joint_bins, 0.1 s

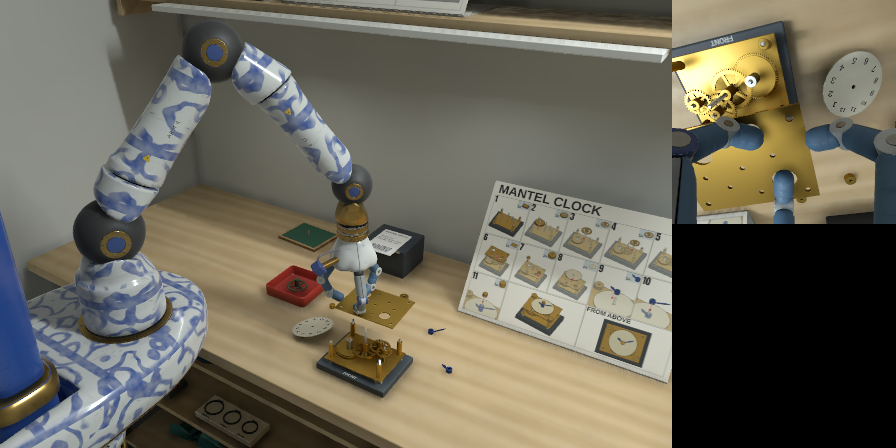R joints 27 30 -16 115 12 36 -99, 377 -278 104, 0 -3 -100, 67 74 -2, 39, tips 0 -27 133, 24 14 132, -24 14 133. Torso joints 558. Base. Camera -446 -791 766, 74 50 -45, 56 -83 0

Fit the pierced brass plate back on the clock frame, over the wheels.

132 122 126 136 125 123 124 43 128 128 128 128 128 128 128 128 128 128 128 128 128
